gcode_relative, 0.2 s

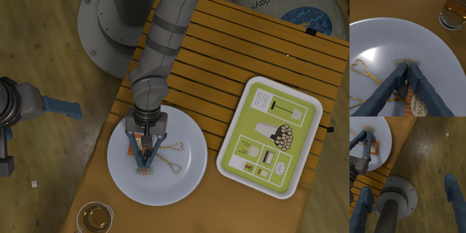R 557 -161 311, 0 0 -100, 17 -99 0, 124. L 645 5 27, 66 -18 -73, -26 -97 0, 0. Camera 686 86 959, -16 2 -99, 12 99 0

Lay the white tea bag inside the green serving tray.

T2 G91 G1 X0.0 Y0.0 Z0.0 A0.0 B0.0 C0.0 S0.0
